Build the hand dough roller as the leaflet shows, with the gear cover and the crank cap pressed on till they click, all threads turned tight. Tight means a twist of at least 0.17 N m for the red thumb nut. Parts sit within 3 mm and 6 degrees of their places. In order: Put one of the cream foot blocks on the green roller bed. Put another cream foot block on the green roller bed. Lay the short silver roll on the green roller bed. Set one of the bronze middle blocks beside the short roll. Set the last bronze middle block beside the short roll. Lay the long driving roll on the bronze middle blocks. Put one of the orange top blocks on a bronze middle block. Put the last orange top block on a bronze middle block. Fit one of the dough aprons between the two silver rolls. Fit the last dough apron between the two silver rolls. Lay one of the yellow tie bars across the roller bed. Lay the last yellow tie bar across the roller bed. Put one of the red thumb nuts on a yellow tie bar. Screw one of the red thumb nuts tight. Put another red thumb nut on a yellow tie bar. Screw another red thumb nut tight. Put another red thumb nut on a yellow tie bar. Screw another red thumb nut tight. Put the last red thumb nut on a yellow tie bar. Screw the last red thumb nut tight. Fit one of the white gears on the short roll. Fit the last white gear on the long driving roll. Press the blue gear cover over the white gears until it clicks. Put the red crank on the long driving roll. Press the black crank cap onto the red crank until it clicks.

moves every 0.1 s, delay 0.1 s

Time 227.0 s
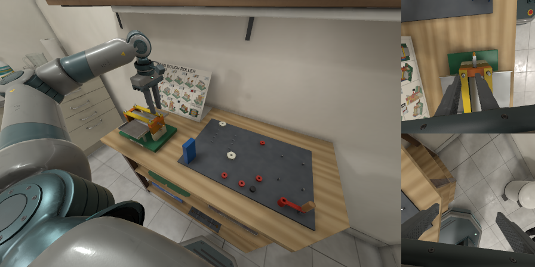C544 R633595250500600500529500404128e651558173 L443594381499600501457501410032e372548341 E529544

L563500451499492499500e539489528
L563502451499491499500
L562505451499491499500
L562509451499490499500
L562513451499490499500e560492529
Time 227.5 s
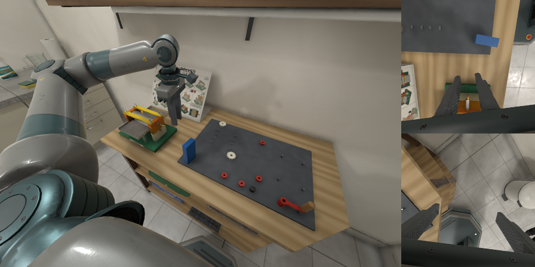C544 R633596250500600500529500404128e651558173 L470595360499600502469501405032e388545353 E529544

L562515452499490499500
L561518452499490499500
L561520452499491499500
L560524453499491499500
L559526454499491498500e580507512
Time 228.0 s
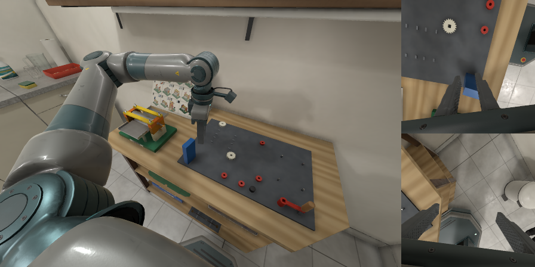C544 R633596250500600500529500404128e650558173 L497602340499600501484501401032e417542364 E529544

L559527454499492498500e581509507
L558528454499492498500e582509501
L556530455499493499500e580514497
L553533458500494499500e574520494
L543533466500495499500
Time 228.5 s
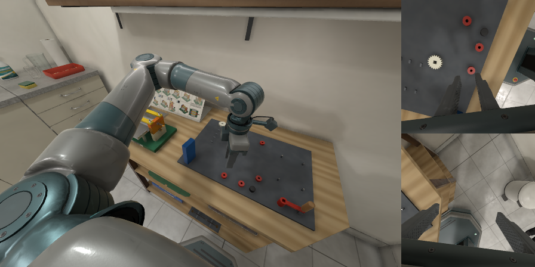C544 R633596250500600500529500404128e650558173 L522613320499600500496500400032e453545367 E529544

L529531477
L515523488
L505513495500499498500
hold
L500500499
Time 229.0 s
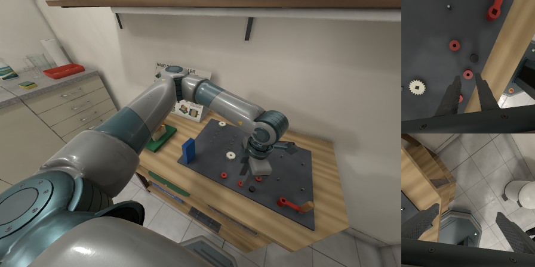C544 R633596250500600500529500404128e650558173 L535625310499600500501500400032e470553365 E529544

hold
hold
hold
hold
L498499501
hold
